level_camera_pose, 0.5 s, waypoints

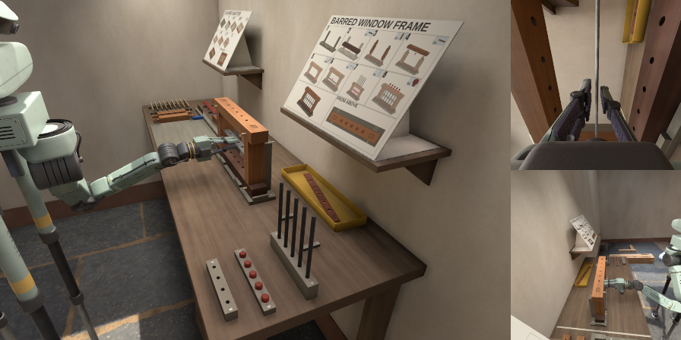R -92 480 1110, 92 -2 39, 1 100 1, 15. Base. Camera 622, 0 48 88, 100 0 0
R477620528592498539501600501015 B500500500

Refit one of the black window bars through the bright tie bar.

R472620525592499538501600500022
